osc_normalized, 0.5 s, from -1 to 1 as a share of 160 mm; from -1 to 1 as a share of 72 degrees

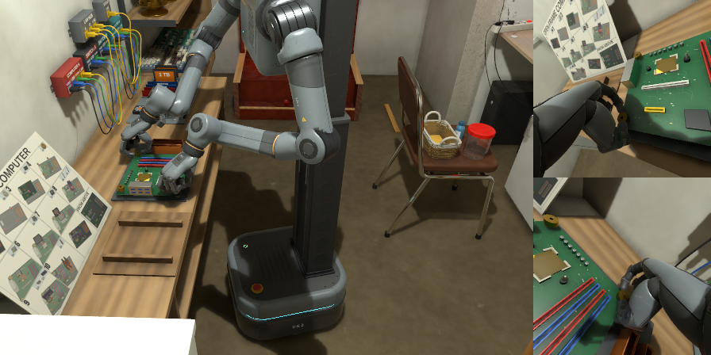R 506 -81 29, 0 0 -100, 100 -4 0, 5, tips 15 31 107, 25 61 109, 6 44 69, -13 40 61. L 390 154 31, 0 1 -100, -92 -39 0, 6, tips 17 -31 107, 25 -62 108, 6 -44 67, -13 -40 59. Base. Camera 366 1248 872, -18 -78 -60, -97 23 0

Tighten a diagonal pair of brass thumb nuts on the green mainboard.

[-0.026, 0.001, 0.002, 0.001, -0.007, -0.734, 0.91, -0.014, -0.061, 0.022, 0.006, 0.054, 0.032, 0.000, 0.001, -0.014, -0.001, 0.004, -0.011, 0.019, -0.020, 0.000, -0.002, 0.002, -0.736, 0.92, -0.012, 0.073, 0.033, 0.006, -0.063, 0.034, 0.000, -0.004, -0.004, 0.000, -0.003, -0.006, 0.000, 0.000, 0.000]
